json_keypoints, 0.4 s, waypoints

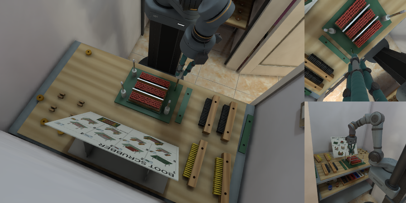R 434 188 191, 5 -11 -99, -1 -99 11, 20. Base. Camera 887 205 838, -40 -11 -91, -37 93 5
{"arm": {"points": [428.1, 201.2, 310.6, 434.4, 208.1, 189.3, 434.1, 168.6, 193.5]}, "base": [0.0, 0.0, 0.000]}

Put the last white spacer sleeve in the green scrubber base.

{"arm": {"points": [432.3, 198.6, 292.4, 436.2, 195.7, 172.1, 436.1, 175.8, 174.2]}, "base": [-0.1, 0.4, 0.000]}
